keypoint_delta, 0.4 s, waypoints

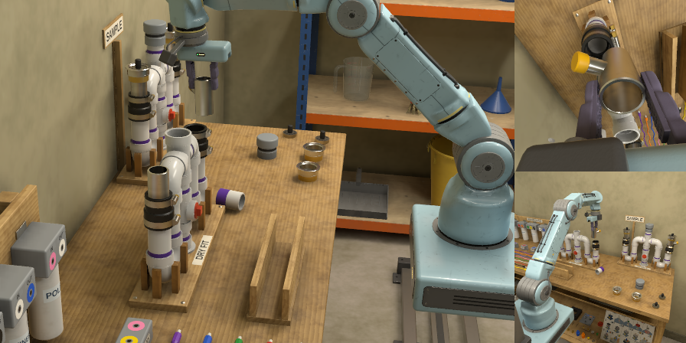R -112 585 1685, 7 100 5, 97 -6 -25, 36. Base. Camera 903, 1 42 91, 100 -3 0

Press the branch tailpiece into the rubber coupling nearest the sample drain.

R494499503526498512488501496 B500500500
